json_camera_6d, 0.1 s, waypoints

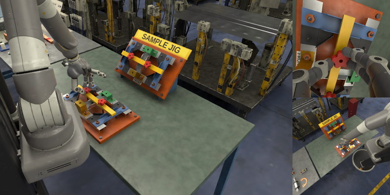R -314 -50 1217, 15 71 69, 55 -64 54, 28, tips 0 -29 175, 30 10 178, 0 22 178, -30 115 165. Base. Camera 812, 1 -80 -60
{"arm": {"position": [-0.314, -0.050, 1.217], "rotation": [-0.821, -0.294, 0.490, 0.550, -0.639, 0.539], "gripper": 0.028, "thumb": [0.000, -0.029, 0.175], "index": [0.030, 0.010, 0.178], "middle": [0.000, 0.022, 0.178], "ring": [-0.030, 0.115, 0.165]}, "base": [0.000, 0.000, 0.000]}

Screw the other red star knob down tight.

{"arm": {"position": [-0.319, -0.048, 1.215], "rotation": [-0.099, -0.536, 0.838, 0.977, -0.210, -0.019], "gripper": 0.013, "thumb": [0.000, -0.007, 0.167], "index": [0.030, -0.008, 0.169], "middle": [0.000, 0.002, 0.170], "ring": [-0.030, 0.103, 0.173]}, "base": [0.000, 0.000, 0.000]}
